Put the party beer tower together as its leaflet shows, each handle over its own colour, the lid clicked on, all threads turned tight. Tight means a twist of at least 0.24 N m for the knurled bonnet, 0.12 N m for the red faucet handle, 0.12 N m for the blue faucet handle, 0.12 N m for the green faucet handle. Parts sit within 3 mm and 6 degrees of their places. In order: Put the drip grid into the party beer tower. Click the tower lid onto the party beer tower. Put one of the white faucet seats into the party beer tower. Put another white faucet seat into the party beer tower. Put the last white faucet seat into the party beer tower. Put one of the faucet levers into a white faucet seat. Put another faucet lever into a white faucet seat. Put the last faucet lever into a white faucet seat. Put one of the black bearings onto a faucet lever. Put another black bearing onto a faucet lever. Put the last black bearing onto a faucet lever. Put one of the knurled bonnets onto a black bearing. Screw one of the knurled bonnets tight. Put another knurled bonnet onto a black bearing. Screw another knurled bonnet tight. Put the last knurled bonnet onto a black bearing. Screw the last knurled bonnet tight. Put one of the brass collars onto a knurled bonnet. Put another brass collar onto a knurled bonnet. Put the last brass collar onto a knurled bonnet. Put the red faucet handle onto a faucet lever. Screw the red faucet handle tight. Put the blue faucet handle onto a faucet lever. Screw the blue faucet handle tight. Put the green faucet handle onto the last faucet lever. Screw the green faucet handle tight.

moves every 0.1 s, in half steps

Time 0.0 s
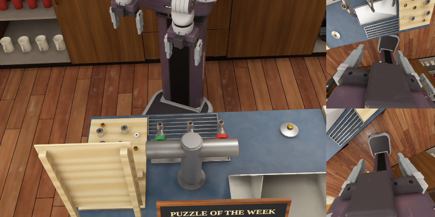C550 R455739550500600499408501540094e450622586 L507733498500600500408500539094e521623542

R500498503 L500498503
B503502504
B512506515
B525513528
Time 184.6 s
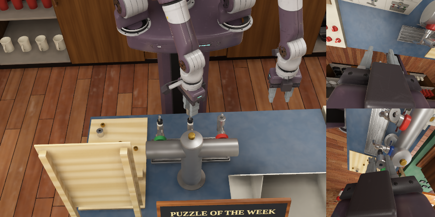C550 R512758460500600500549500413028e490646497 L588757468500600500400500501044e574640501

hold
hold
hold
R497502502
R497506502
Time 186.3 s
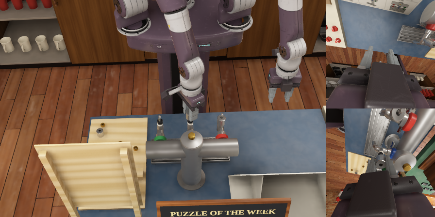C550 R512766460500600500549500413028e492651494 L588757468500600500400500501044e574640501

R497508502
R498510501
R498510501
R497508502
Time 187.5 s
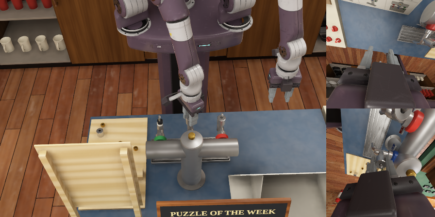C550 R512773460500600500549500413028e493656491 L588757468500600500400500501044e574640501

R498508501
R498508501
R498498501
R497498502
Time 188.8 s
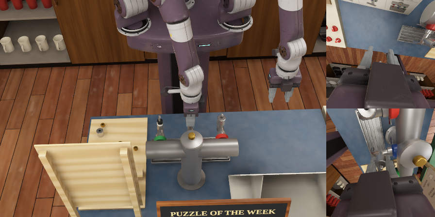C550 R512773460500600500487500401028e494656491 L588757468500600500400500501044e574640501

R497498502498606501500
R497498502498606501500
R498500504500608500500
R497500502500608500500
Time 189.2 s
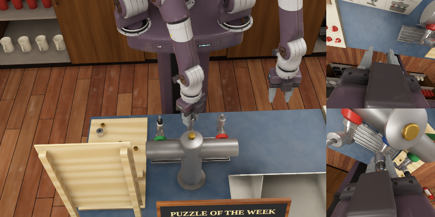C550 R512774460500600500419500441028e494656491 L588757468500600500400500501044e574640501

R497498502500608500500
R497498502498606501500
R497500502498606501500
R498500501497608500500
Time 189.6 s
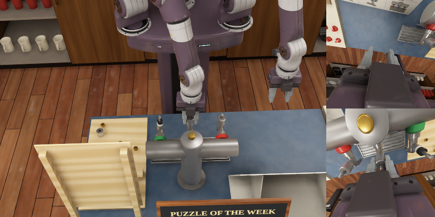C550 R512773460500600500402500518028e494656491 L588757468500600500400500501044e574640501

R498500501497608500500
R498500501500606500500
R496500501500606500500
R496500501498608501500
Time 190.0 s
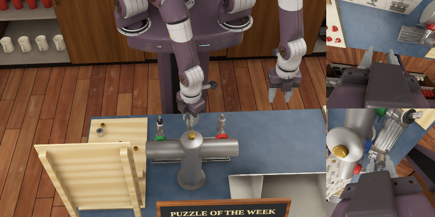C550 R512773460500600501446500584028e493657491 L588757468500600500400500501044e574640501

R496500501498608501500
R496500501498606501500
R496500501498608501500
R496500501497608502500
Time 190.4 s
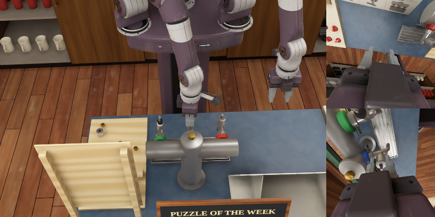C550 R512773460501600500524499597028e493657491 L588757468500600500400500501044e574640501

R496500501497606502500
R495500504498598501500
R495500504500564500500
R495500504501524502511
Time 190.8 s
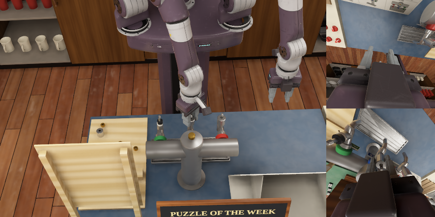C550 R512773460501600500574500567028e493656491 L588757468500600500400500501044e574640501

hold
hold
hold
R500500500500492500500
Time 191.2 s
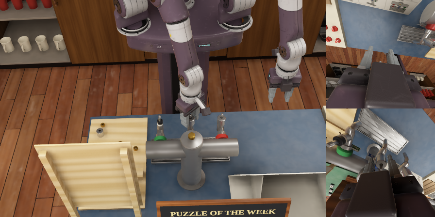C550 R511774460500600500573500568039e493657491 L588757468500600500400500501044e574640501

R500500500500452500500
R498498501499408498500
R497498502500386497500
R497498502502384499500
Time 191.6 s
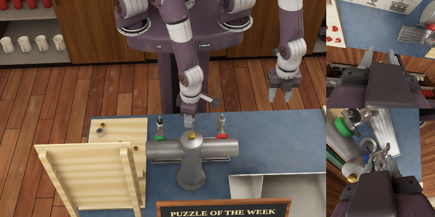C550 R511774460500600500514500599039e493657491 L588757468500600500400500501044e574640501

R497498502500384500500
R498498501500384500500
R498498501502384499500
R498498501502384499500
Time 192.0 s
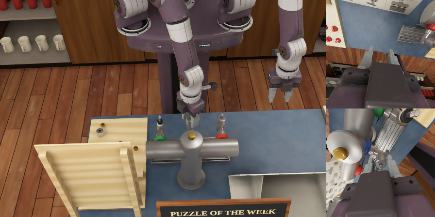C550 R512774460500600500432500574039e493657491 L588757468500600500400500501044e574640501

R497500502500382500500
R498500504500384500500
R500498503502384499500
R498498501502384499500
